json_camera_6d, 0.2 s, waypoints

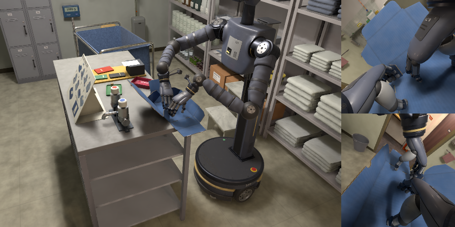R -11 -51 1689, -3 84 54, 26 52 -81, 84, tips 15 -2 124, 21 96 125, 4 98 125, -13 96 122, -28 96 106. L 33 -9 1593, -13 85 50, 89 -13 45, 61, tips 15 -8 124, 21 -84 125, 4 -85 125, -13 -86 122, -28 -88 109. Base. Camera 1748, 2 -84 -55
{"right": {"position": [-0.011, -0.051, 1.689], "rotation": [0.965, -0.119, 0.234, 0.261, 0.523, -0.812], "gripper": 0.084, "thumb": [0.015, -0.002, 0.124], "index": [0.021, 0.096, 0.125], "middle": [0.004, 0.098, 0.125], "ring": [-0.013, 0.096, 0.122], "little": [-0.028, 0.096, 0.106]}, "left": {"position": [0.033, -0.009, 1.593], "rotation": [-0.448, -0.502, 0.739, 0.885, -0.133, 0.446], "gripper": 0.061, "thumb": [0.015, -0.008, 0.124], "index": [0.021, -0.084, 0.125], "middle": [0.004, -0.085, 0.125], "ring": [-0.013, -0.086, 0.122], "little": [-0.028, -0.088, 0.109]}, "base": [0.000, 0.000, 0.000]}

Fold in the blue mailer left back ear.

{"right": {"position": [-0.011, -0.043, 1.695], "rotation": [0.966, -0.123, 0.229, 0.259, 0.533, -0.806], "gripper": 0.086, "thumb": [0.016, 0.000, 0.125], "index": [0.021, 0.096, 0.125], "middle": [0.004, 0.103, 0.126], "ring": [-0.013, 0.096, 0.122], "little": [-0.028, 0.097, 0.106]}, "left": {"position": [0.034, -0.044, 1.578], "rotation": [-0.448, -0.503, 0.739, 0.885, -0.132, 0.446], "gripper": 0.062, "thumb": [0.015, -0.008, 0.124], "index": [0.021, -0.084, 0.126], "middle": [0.004, -0.085, 0.125], "ring": [-0.013, -0.086, 0.122], "little": [-0.027, -0.088, 0.109]}, "base": [0.000, 0.000, 0.001]}
